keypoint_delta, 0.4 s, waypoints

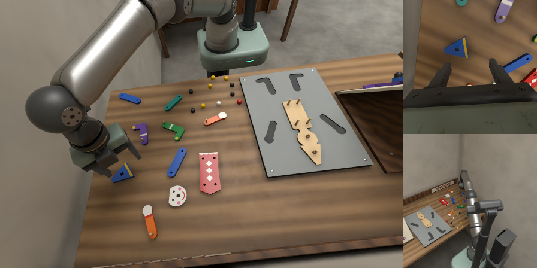R -249 440 180, 2 100 -3, 83 0 56, 75. Camera 517, -8 86 51, 100 9 0

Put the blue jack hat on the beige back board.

R471521491501499498498499502
